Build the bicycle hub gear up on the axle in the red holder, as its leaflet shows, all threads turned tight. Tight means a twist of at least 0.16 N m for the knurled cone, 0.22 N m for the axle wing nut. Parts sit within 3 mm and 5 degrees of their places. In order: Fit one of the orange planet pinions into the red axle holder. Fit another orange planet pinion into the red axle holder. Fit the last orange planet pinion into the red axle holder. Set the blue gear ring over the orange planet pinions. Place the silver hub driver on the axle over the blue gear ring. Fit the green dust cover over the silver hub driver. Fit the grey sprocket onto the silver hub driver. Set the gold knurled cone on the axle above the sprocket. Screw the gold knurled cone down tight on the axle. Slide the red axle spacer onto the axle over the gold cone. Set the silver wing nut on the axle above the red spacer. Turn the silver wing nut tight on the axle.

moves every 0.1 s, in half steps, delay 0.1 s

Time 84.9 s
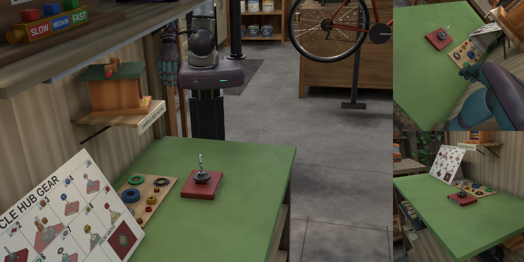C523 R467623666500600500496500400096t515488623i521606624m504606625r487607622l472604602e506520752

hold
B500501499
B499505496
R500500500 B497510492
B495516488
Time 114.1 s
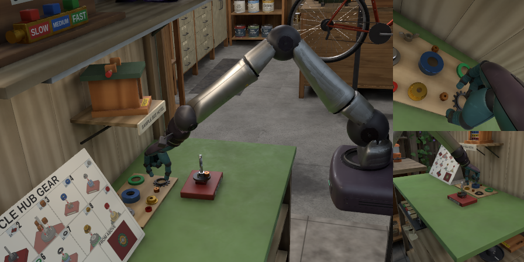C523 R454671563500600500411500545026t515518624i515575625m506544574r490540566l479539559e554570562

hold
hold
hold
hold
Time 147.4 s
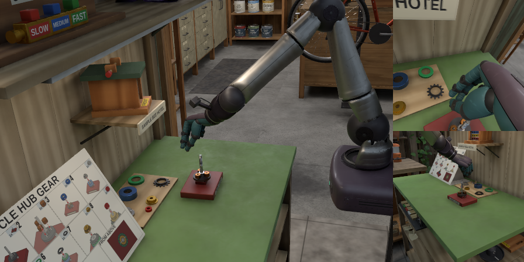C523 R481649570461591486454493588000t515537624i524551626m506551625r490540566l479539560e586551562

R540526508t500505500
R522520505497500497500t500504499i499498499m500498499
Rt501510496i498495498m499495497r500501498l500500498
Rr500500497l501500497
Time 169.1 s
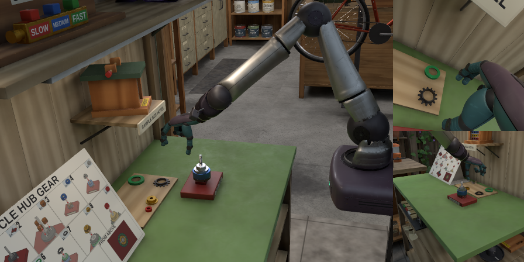C523 R469655579477597503413478545075t514501624i523592625m506592625r490540566l478539559e577558574

R485554531507456503500
R494554532507456499500
R493554534507456494500
R485552531506458490500
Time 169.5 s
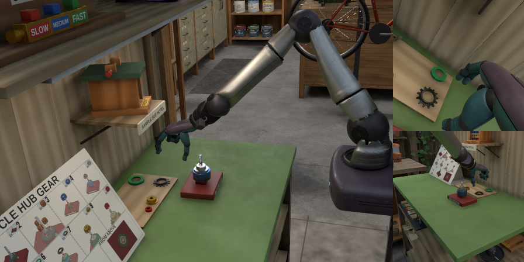C523 R465662583474597502406474523075t514501624i523592625m506592625r490540566l478539559e573565585

R463548522504458484500
R440538510505460478500
R409526496503466475500
R388514485504472474500
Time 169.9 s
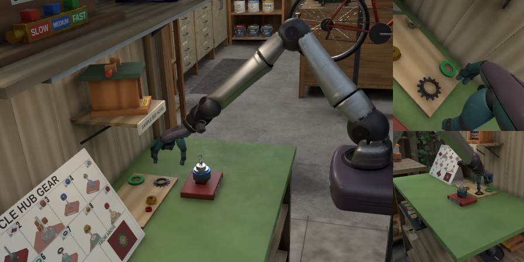C523 R460672588482598499402482496075t514501624i523592625m506592625r490540566l478539559e564570583

R382508476505478478500
R389506475505482483500
R410510477503488488500
R430514481501492492500
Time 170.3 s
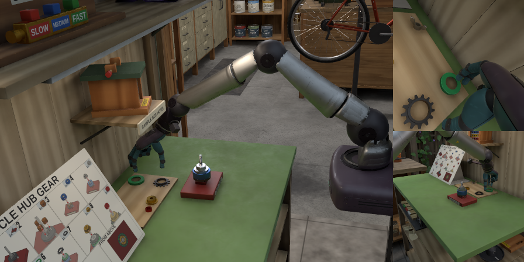C523 R442675585496600499402496481075t514501624i523592625m506592625r490540566l478539559e545583569

R458512487
hold
hold
R502500501500500500500
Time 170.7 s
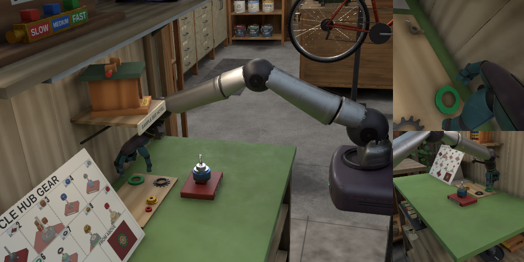C523 R432677583500600500403500477075t514501624i523592625m506592625r490540566l478539559e537594566

R502500501
hold
hold
R502512501t501505500i500494500m501495500
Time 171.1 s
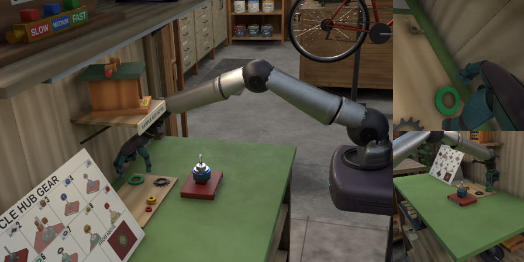C523 R432677582500600500403500477075t514501624i523592625m506592625r490540566l478539559e537595566

R502526501499500502500
R502534501t500505500i500494500m500495500
R502530501501500503500t500505500i500494500m500495500
R502520501501500503500t500505500i500494500m500495500
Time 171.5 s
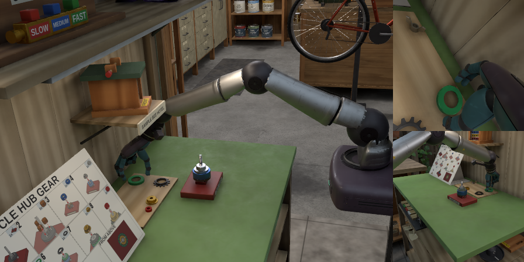C523 R432681582500600499403500477066t515506624i523586625m506587625r490540566l478539559e537596567

R504512501t500504500i500495500m500495500
Rt500504500i500495500m500495500
R504502501t500504500i500495500m500495500
Rt500499500i500501500m500496500
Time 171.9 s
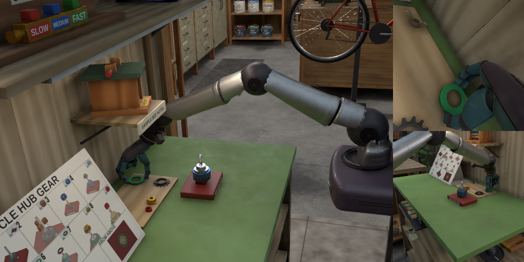C523 R432683583499600500403499477055t515510624i523579625m506581625r490540566l478539559e536597568

Rt500499500i500501500m500496500
Rt500502500i500499500m500500501
Rt500507500i500496500m500499500r500501499l501500499
Rt500508500i500496500m500498500r500500497l501500497
Ri500496500m500497499
